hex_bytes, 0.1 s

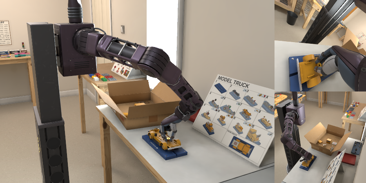R 125 519 1068, 0 100 0, -92 0 40, 9, tips 13 27 104, 20 45 105, 5 51 106, -8 34 55, -18 32 49. Base. Camera 575, 0 28 96, 100 1 0

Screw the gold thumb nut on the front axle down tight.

7FF8037F58187FAA35FFF8008008008008008008008008008008007E980080D7F6800800800
